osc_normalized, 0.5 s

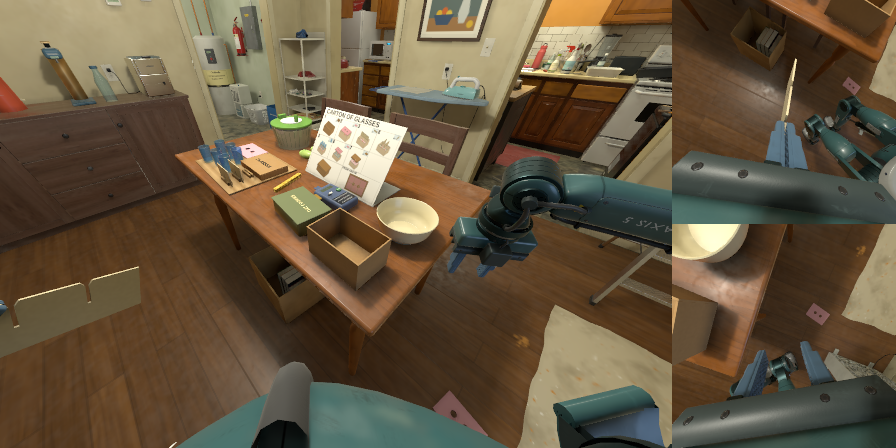R 357 -323 908, 13 -5 -99, -34 -94 0, 46. L 305 355 1033, 31 -26 -92, -65 -76 0, 2. Base. Head -9 40. Camera 113 -14 1268, 76 -12 -64, -16 -99 0

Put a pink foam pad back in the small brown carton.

[-0.490, -0.270, -0.454, -0.008, -0.009, -0.569, 0.16, 0.000, 0.000, 0.000, 0.000, 0.000, 0.000, 1.00, 0.000, 0.000, 0.000, 0.000, 0.000]
